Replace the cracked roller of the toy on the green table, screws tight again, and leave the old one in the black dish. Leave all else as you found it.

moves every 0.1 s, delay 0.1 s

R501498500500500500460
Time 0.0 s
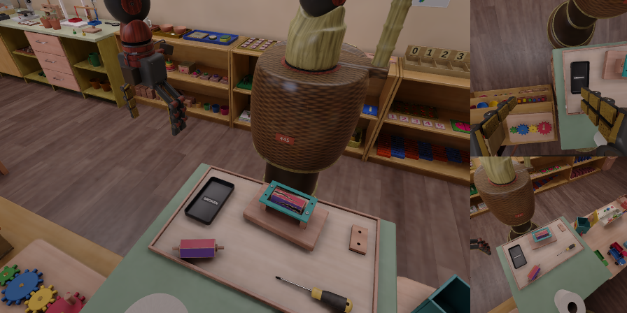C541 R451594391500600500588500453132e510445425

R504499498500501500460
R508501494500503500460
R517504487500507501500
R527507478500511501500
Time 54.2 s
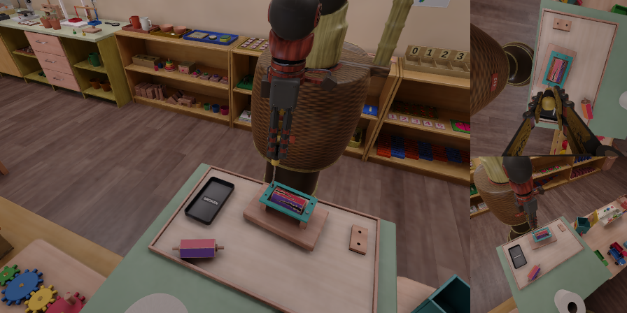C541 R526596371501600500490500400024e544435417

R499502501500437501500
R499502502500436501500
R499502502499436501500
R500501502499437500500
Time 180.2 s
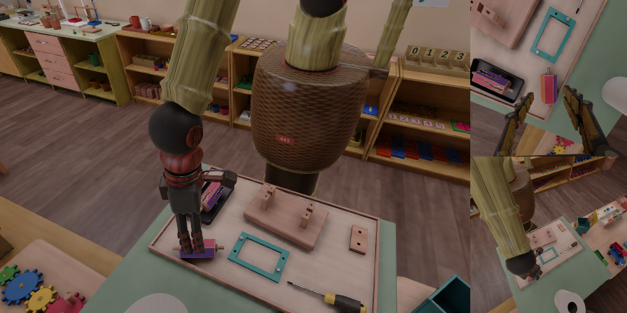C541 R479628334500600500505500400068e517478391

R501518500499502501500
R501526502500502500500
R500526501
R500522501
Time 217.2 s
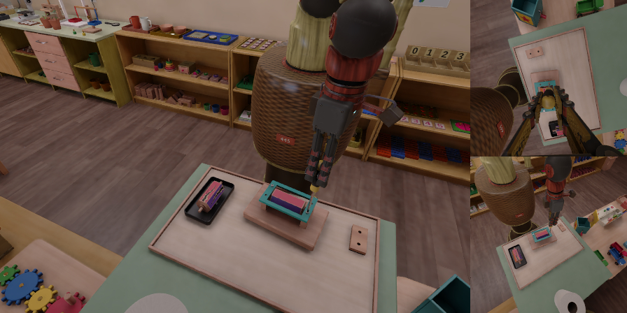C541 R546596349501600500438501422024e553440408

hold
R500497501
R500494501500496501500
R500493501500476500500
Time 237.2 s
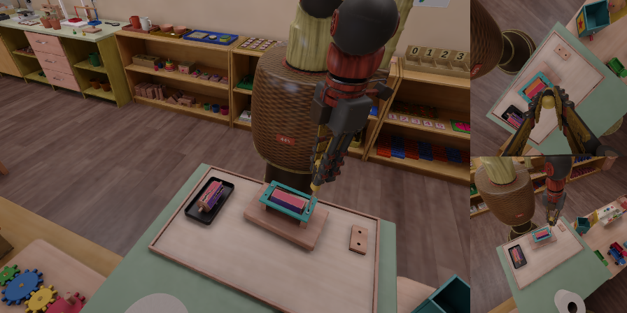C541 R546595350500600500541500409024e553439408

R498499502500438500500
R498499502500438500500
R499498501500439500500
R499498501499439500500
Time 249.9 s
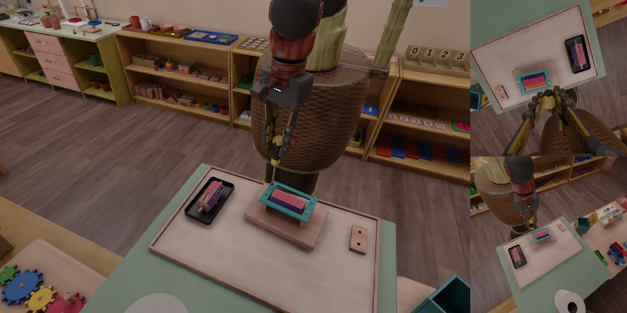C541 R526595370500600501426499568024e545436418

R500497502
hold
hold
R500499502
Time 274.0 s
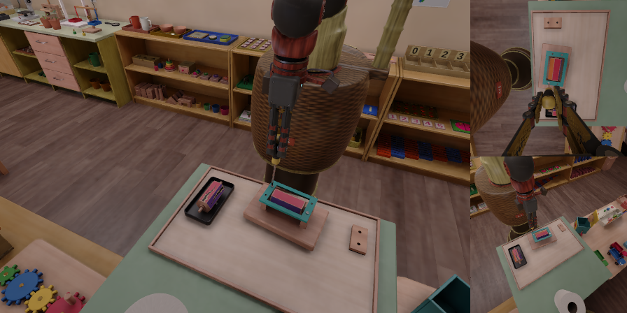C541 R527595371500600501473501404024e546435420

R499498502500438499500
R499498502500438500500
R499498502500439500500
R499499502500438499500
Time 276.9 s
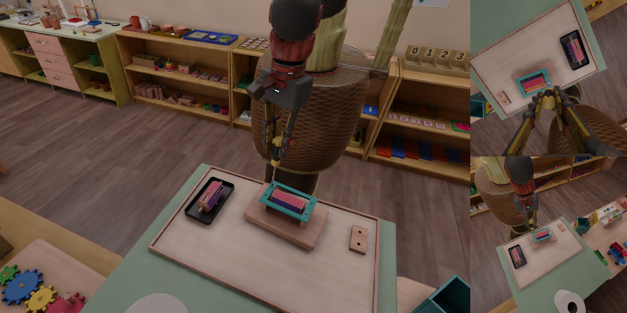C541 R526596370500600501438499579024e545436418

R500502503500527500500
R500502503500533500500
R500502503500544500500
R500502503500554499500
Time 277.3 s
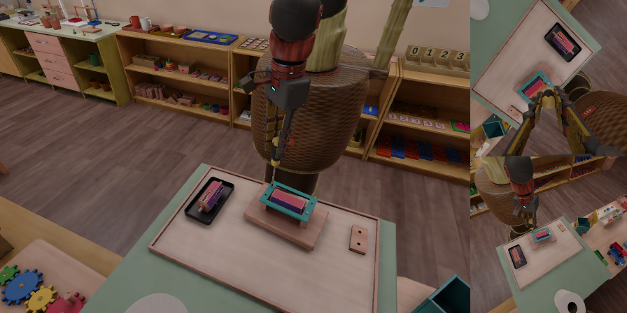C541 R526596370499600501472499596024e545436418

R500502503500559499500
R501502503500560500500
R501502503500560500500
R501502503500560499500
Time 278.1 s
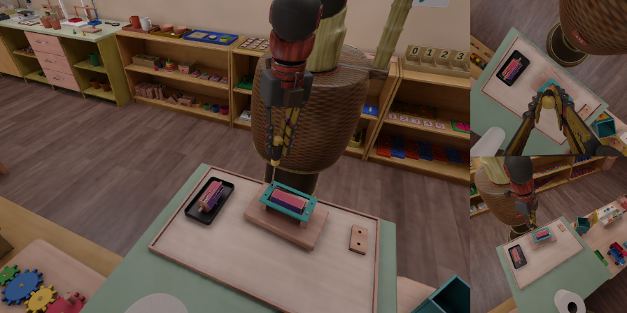C541 R526596371499600502598500518024e545436418

R501502501499560500500
R501502501499560499500
R501502501499560500500
R501502501499560500500
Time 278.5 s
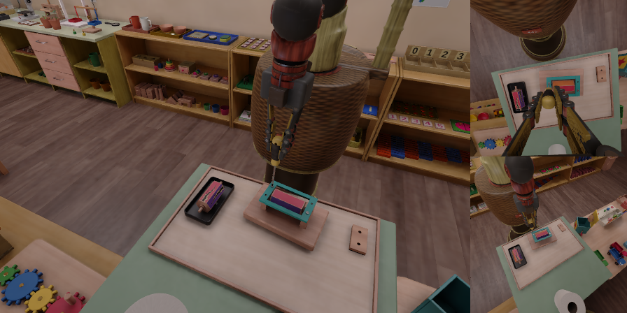C541 R526596371500600502578501437024e545436418

R501502501499560500500
R500502500499561500500
R500502500499561501500
R500502500499560501500
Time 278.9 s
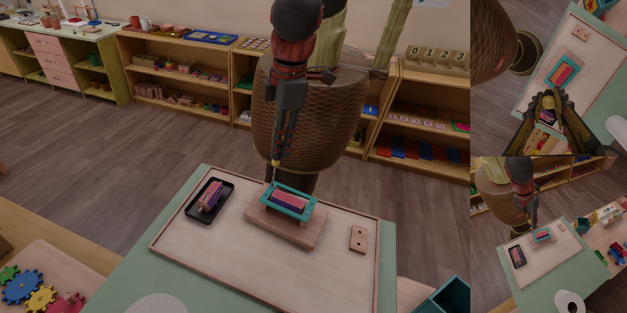C541 R527596371500600501503501400024e545436418

R499502501499560501500
R499502501499556500500
R499502502499536500500
R500502502500515501500
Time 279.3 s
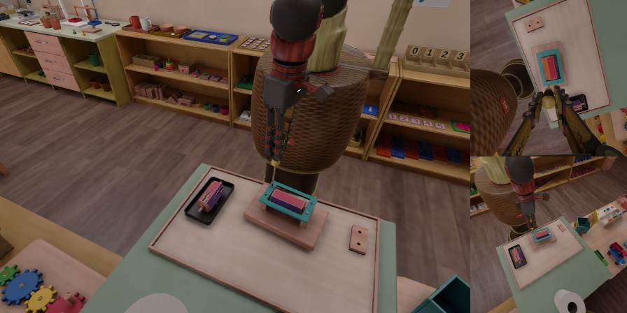C541 R527596371501600501428501431024e545436418

hold
hold
R499498502
R499495501500496500500
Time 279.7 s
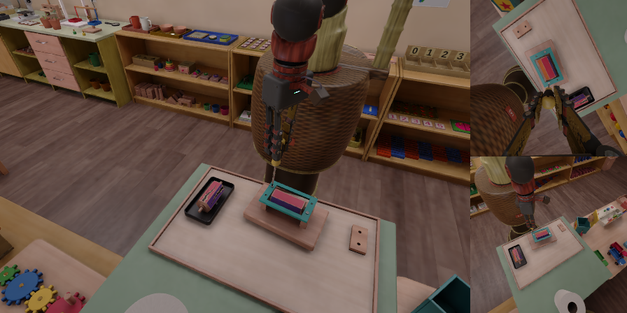C541 R527596370500600501419501441024e545436418

R499494501500475500500
R500495502500452500500
R501498503500441499500
R500498502500439499500
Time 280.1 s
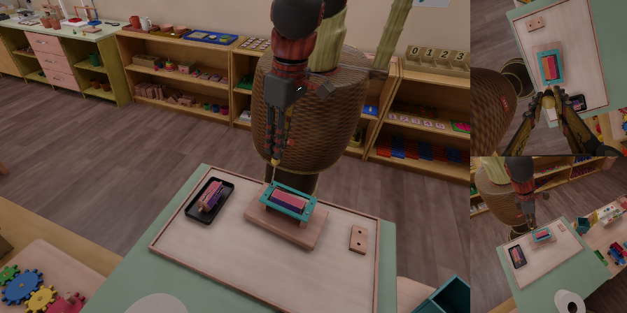C541 R527595371500600501444501417024e546435419

R499498502500438499500
R499498502500438499500
R499499502500438499500
R499499502500438499500
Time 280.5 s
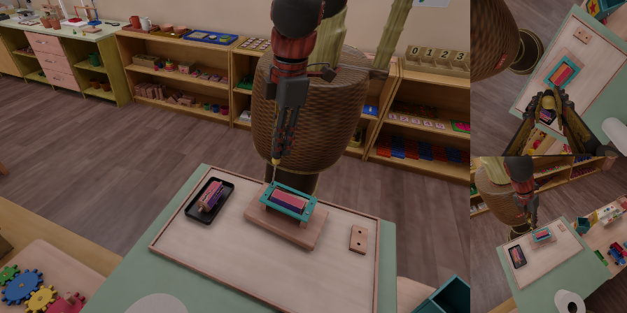C541 R527595371500600501530501405024e546435419

R499499502500439499500
R499499502499439499500
R499498501499438500500
R498498501500438500500
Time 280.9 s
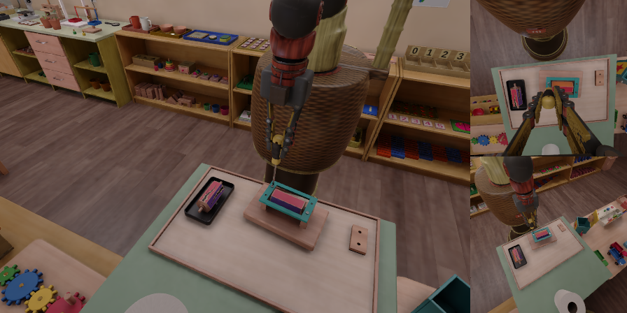C541 R526595371501600501593500463024e546435419

R499498501500438500500
R499499501500438499500
R499499501500438499500
R499499500500438499500
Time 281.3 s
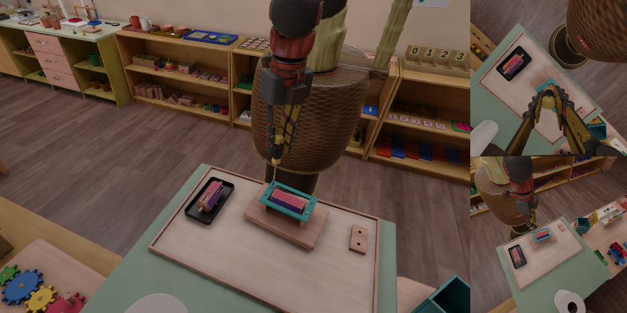C541 R526595371500600501587499550024e546435419

R499499500500438500500
R499499500499438500500
R500498501499438499500
R500498501500438499500
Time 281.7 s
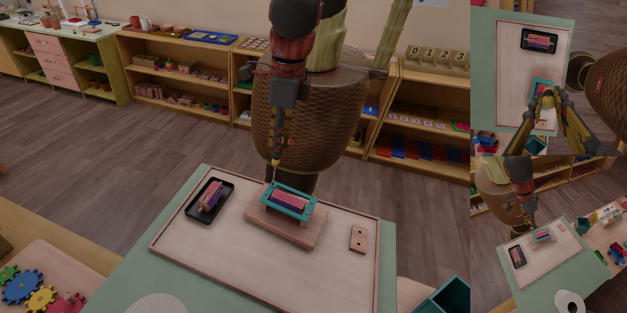C541 R526595371500600501515499599024e545435419

R500499501500438500500
R500500500500442500500
R500499501500463499500
R500498501500486499500
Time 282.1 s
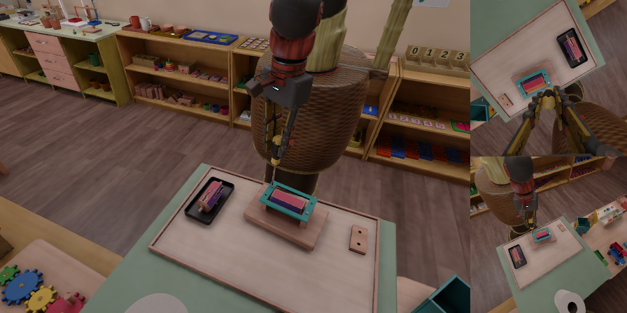C541 R526595370500600501433499574024e545435418

hold
hold
R500500501
R499502501500501500500
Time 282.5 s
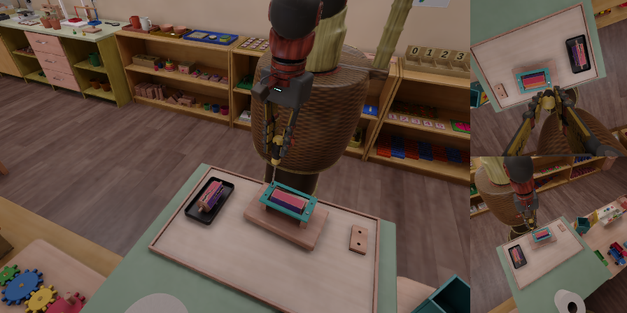C541 R526595370500600501425500566024e545435418

R499504501500503500500
R499504501500507500500
R500503502500513500500
R500502503500518500500
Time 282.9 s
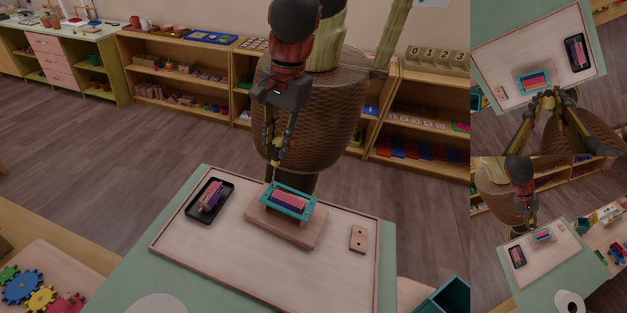C541 R526596370500600501429499571024e545436417

R500502503500521500500
R500502503500523500500
R501502503500527500500
R501502503500531500500
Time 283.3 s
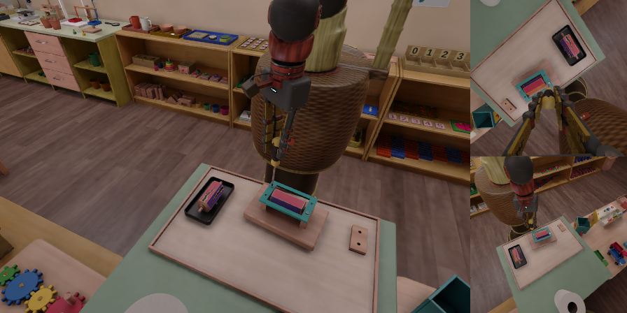C541 R526596370500600501454499589024e545436417

R500502503500529500500
R500499501500499500500
hold
hold
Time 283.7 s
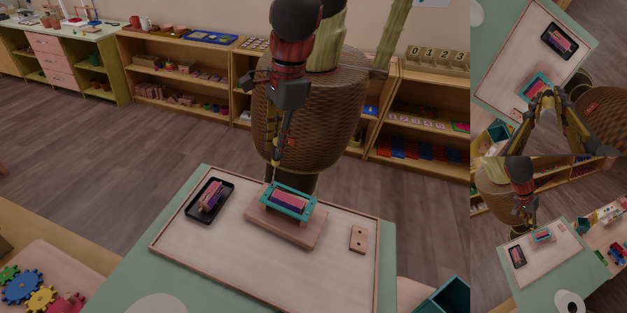C541 R526596370499600501469499595024e545436418

hold
hold
R499499503499502500500
R498500503500505500500
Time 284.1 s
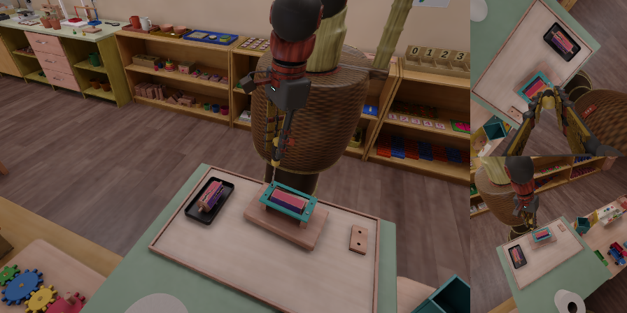C541 R526596370499600501469499595024e545436418

R499502504500510500500
R499503504500514500500
R500503504500516500500
R500503503501517500500
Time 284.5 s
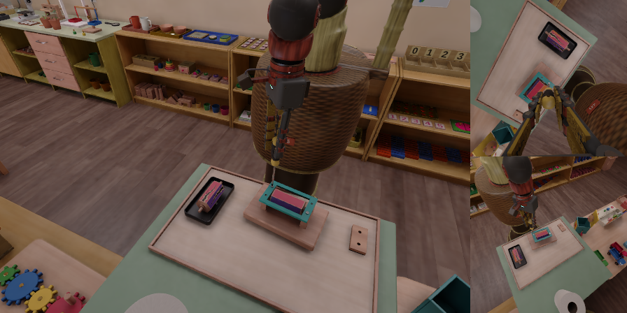C541 R525596371500600499483501599024e545436418

R500503503501518501500
R500503503501517500500
R500503503501511500500
hold
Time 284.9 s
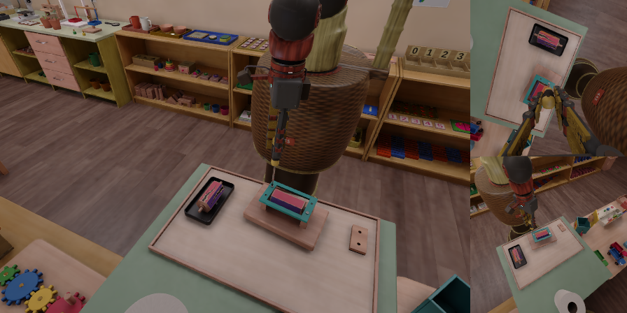C541 R526596371500600500505500600024e545436418

hold
R500504503501508500500
R500505503501515500500
R500505504500517500500
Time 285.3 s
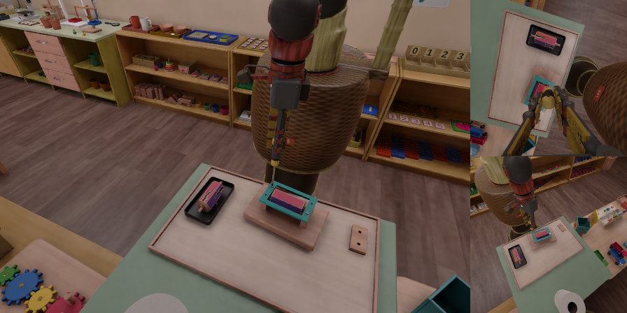C541 R526596371500600500513500599024e545436418

R500505504500517500500
R500505503501518500500
R500505503501517500500
R500505503501512500500
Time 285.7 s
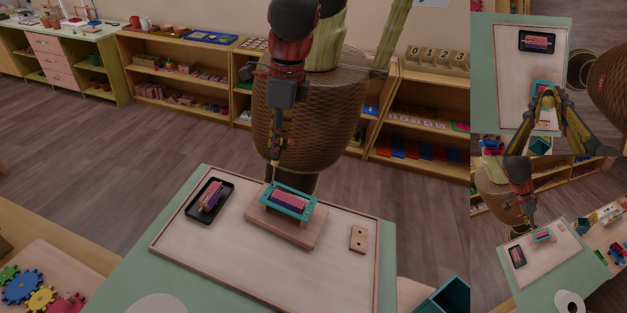C541 R525596371500600500535500594024e545436418

hold
hold
R500502502500498500500
R500499501500495500500
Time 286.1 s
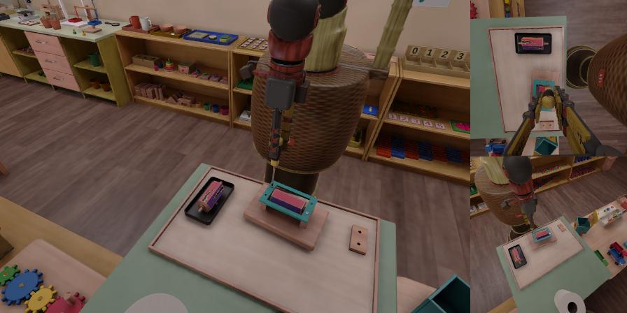C541 R525596371500600500540500592024e545436418

R500499501500495500500
hold
hold
R499494501
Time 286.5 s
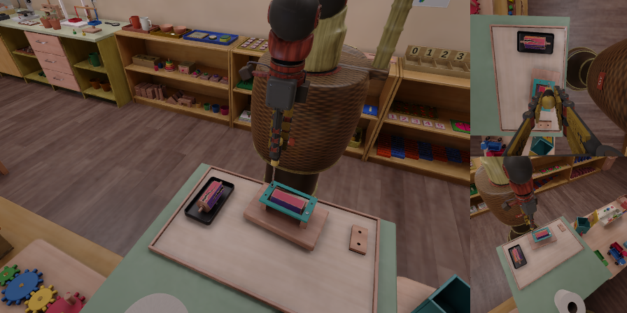C541 R525596371500600500535500594024e545436418

R499490500500502500500
R499488494500514500500
R499488486500527500500
R499490476500541500500
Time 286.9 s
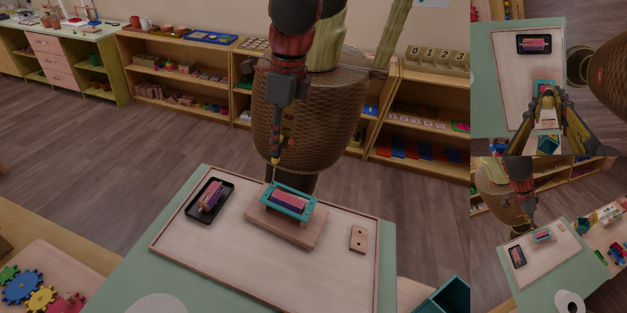C541 R525593369500600500547500588024e546435420

R499493469499552500500
R499497469497557499500
R499499473494556499500
R501502479491553499500
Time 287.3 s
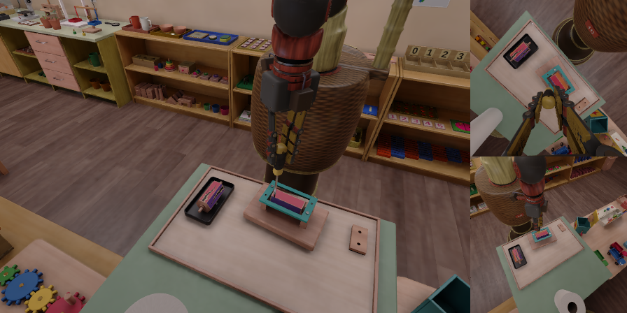C541 R525591356500600499594501533024e545436415

R503506483489549500500
R505509485490542501500
R507510486492534503500
R508510486494529503500
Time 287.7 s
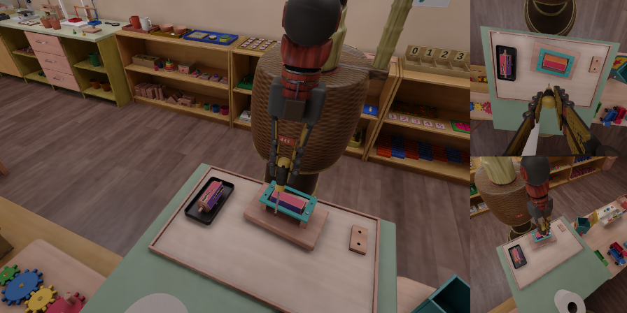C541 R527594348494599487595502468024e547437412

R509510487495528503500
R508510487495528504500
R508510486495529504500
R509510485495529504500
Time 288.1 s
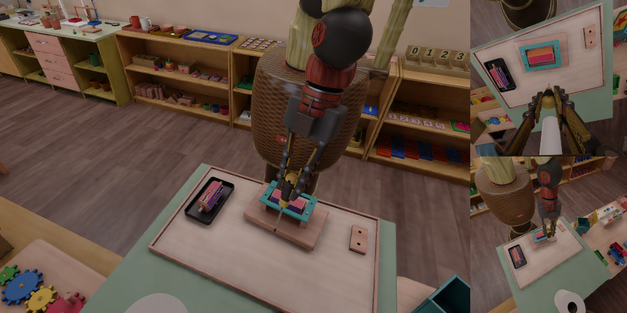C541 R530599342482597485574503433024e551443409

R510510483495529504500
R511514478495533506500
R512517470495540508500
R511520465496544509500
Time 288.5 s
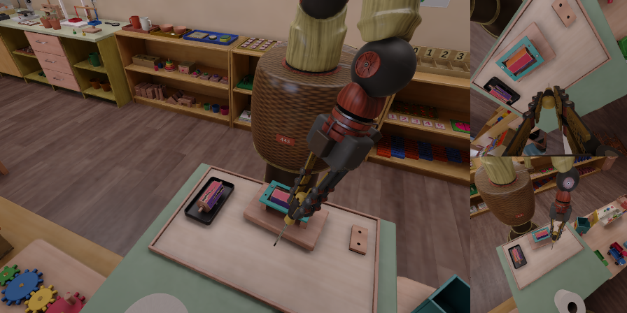C541 R535605333469595491536503407024e557453404

R509520464497542509500
R506521466498538508500
R506523468499533505500
R509527472498527501506
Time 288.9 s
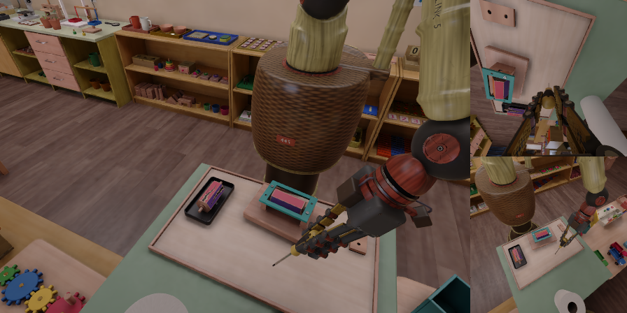C541 R539615318457590512478502403024e563472383

R516528479496517494500
R523527486493506487500
R523531491490500483500
R520533493490499482500
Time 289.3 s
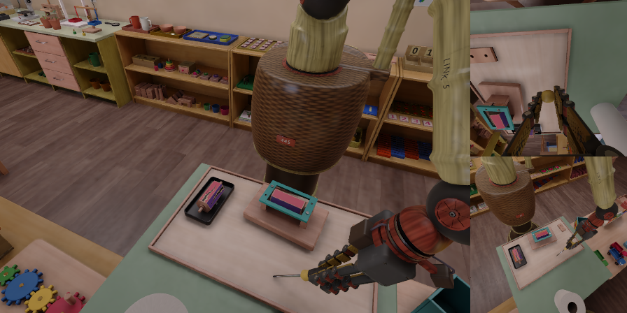C541 R546627309469594515458501409025e564485371

R514534495492500482500
R510533496492500484500
R505525498493499487500
R502516501495499491500
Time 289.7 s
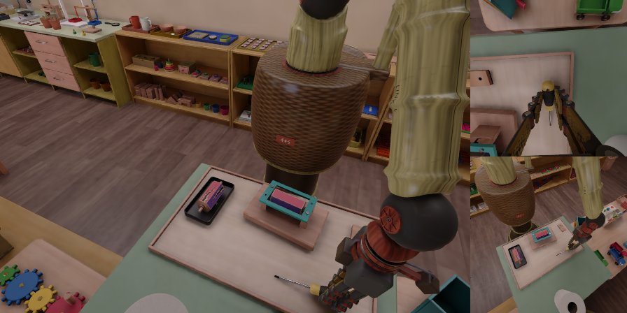C541 R552641306490599506458501409025e559490369

R501506501
R500502502
hold
hold
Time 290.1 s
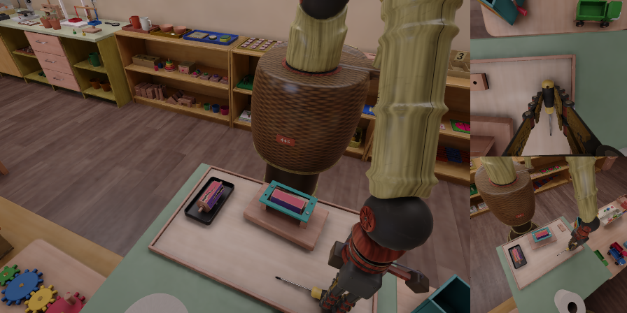C541 R553644306496600503458501409025e557492369

R500498501500500500500
hold
hold
hold
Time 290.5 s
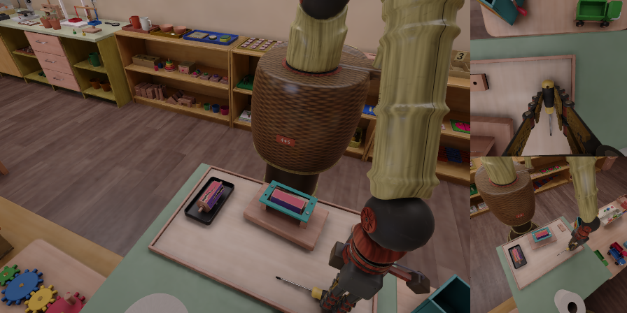C541 R553644306496600503458501409024e557492369

R499498501500500500519
hold
hold
hold
hold
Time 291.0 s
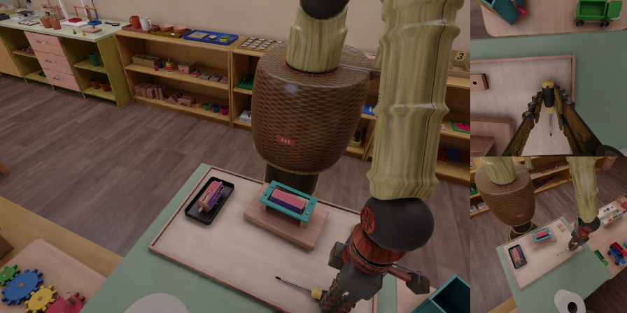C541 R553644306496600503458501409028e557492369

hold
hold
hold
R500492502499500499500
R499484503
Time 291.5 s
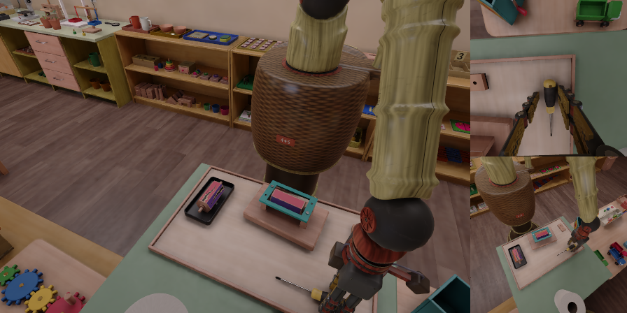C541 R553644306496600503458501409044e557492369

R499471504
R500461506500500500540
R501454511500500499540
R502452518500500499540
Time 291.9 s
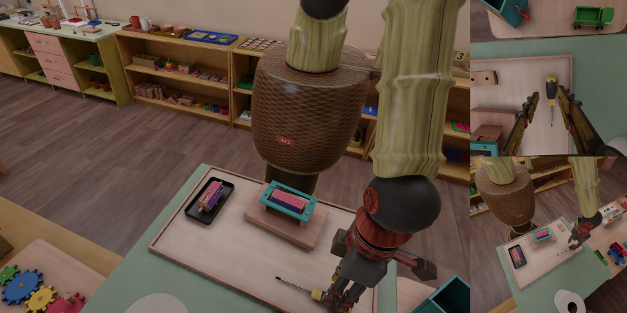C541 R553634307496600502458500409044e556483373

R502452522500500499540
R502452523500500499540
R501455521500500498540
R501461518500500498540
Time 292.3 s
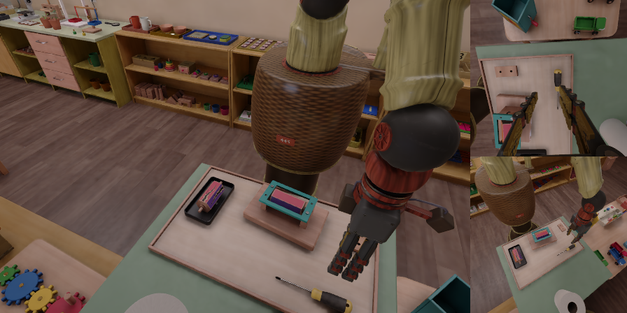C541 R553615315498600501458500409054e557467386

R501472513501500499538
R500482509
R500491504
hold
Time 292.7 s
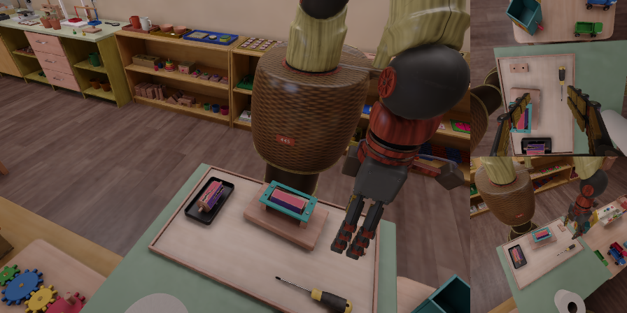C541 R554603321499600500458500409089e557459394

hold
hold
hold
hold
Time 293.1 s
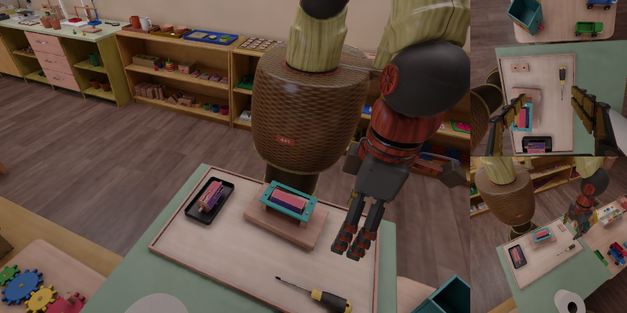C541 R554602321499600501458501409100e557458395

hold
hold
hold
hold
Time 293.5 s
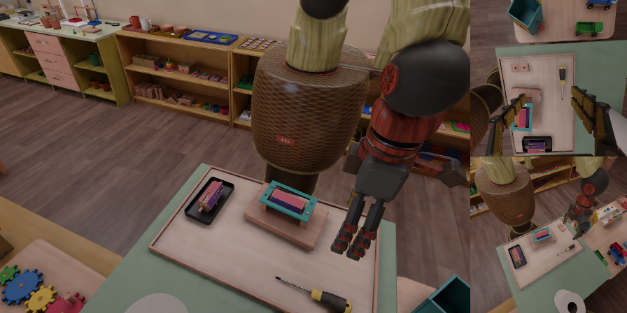C541 R554602321499600501458501409100e557458395

hold
hold
hold
hold
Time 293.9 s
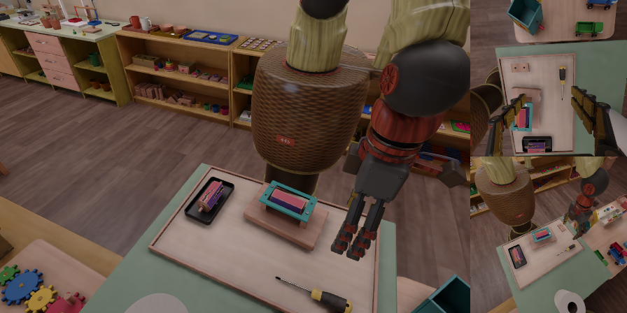C541 R554602321499600501458501409100e557458395

done
